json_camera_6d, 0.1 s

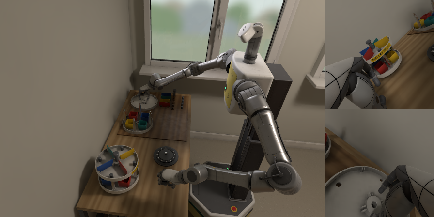R -168 -85 1923, -2 81 59, -99 -9 8, 31, tips 13 17 134, 16 83 135, 7 47 80, -11 44 71. L 15 389 1121, -22 74 64, 90 41 -17, 12, tips 16 -31 122, 18 -72 124, 7 -47 80, -11 -43 71. Base. Camera 1129, 2 -80 -59
{"right": {"position": [-0.168, -0.085, 1.923], "rotation": [-0.119, 0.584, -0.803, -0.993, -0.090, 0.082], "gripper": 0.031, "thumb": [0.013, 0.017, 0.134], "index": [0.016, 0.083, 0.135], "middle": [0.007, 0.047, 0.080], "ring": [-0.011, 0.044, 0.071]}, "left": {"position": [0.015, 0.389, 1.121], "rotation": [0.388, -0.537, 0.749, 0.896, 0.411, -0.170], "gripper": 0.012, "thumb": [0.016, -0.031, 0.122], "index": [0.018, -0.072, 0.124], "middle": [0.007, -0.047, 0.080], "ring": [-0.011, -0.043, 0.071]}, "base": [0.000, 0.000, 0.000]}

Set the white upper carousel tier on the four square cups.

{"right": {"position": [-0.168, -0.073, 1.932], "rotation": [-0.120, 0.584, -0.802, -0.992, -0.091, 0.083], "gripper": 0.027, "thumb": [0.013, 0.019, 0.134], "index": [0.016, 0.078, 0.135], "middle": [0.007, 0.047, 0.080], "ring": [-0.011, 0.044, 0.072]}, "left": {"position": [0.014, 0.390, 1.121], "rotation": [0.388, -0.537, 0.749, 0.896, 0.411, -0.170], "gripper": 0.012, "thumb": [0.016, -0.030, 0.122], "index": [0.018, -0.072, 0.124], "middle": [0.006, -0.048, 0.080], "ring": [-0.011, -0.043, 0.071]}, "base": [0.000, 0.000, 0.000]}
